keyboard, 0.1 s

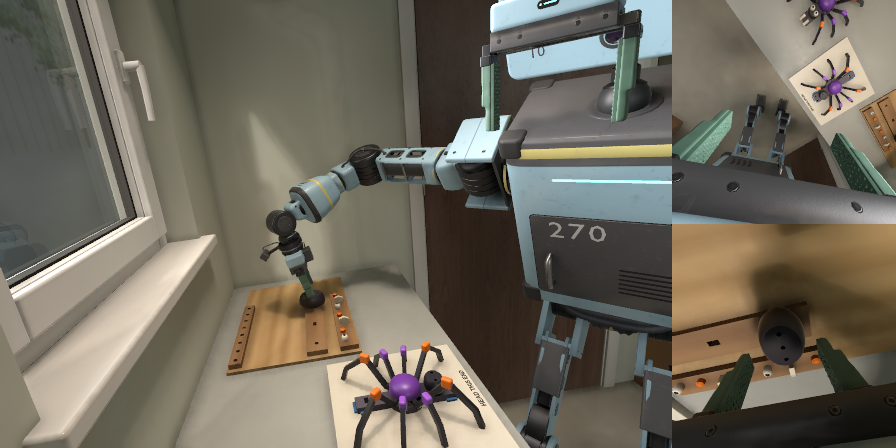R -130 443 948, 24 97 3, -11 -1 99, 70. L 234 18 406, 0 100 0, -74 0 68, 110. Base. Camera 1290, -3 27 96, 99 12 0

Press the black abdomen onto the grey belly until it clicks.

R> f8
